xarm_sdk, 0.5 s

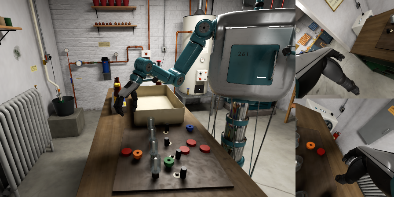R 454 -514 143, 0 -1 -100, 85 -52 1, 49, tips 15 15 124, 24 79 125, 6 78 125. L 436 129 260, 0 0 -100, -100 0 0, 96, tips 15 12 123, 21 -106 124, 4 -106 125. Base. Camera 1066 -166 453, -87 -35 -34, -37 93 -1
right.set_servo_cartesian([454.3, -514.3, 142.5, 179.6, 0.2, 58.3])
right.set_gripper_position(434)
right.move_thumb(15.0, 14.5, 124.2)
right.move_index(23.7, 78.7, 125.2)
right.move_middle(6.5, 78.3, 125.3)
left.set_servo_cartesian([436.2, 129.3, 260.0, 180.0, 0.1, -90.0])
left.set_gripper_position(850)
left.move_thumb(15.2, 12.0, 123.1)
left.move_index(21.2, -105.7, 124.2)
left.move_middle(4.1, -106.2, 125.3)
base.move(0.0, 0.0, 0.0)

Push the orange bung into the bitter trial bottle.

right.set_servo_cartesian([551.5, -434.9, 111.8, 179.9, 0.0, 68.4])
right.set_gripper_position(437)
right.move_thumb(15.2, 14.6, 124.2)
right.move_index(23.7, 78.9, 125.2)
right.move_middle(6.5, 78.4, 125.4)
left.set_servo_cartesian([436.4, 129.3, 260.0, 180.0, 0.0, -90.0])
base.move(0.0, 0.1, 0.0)
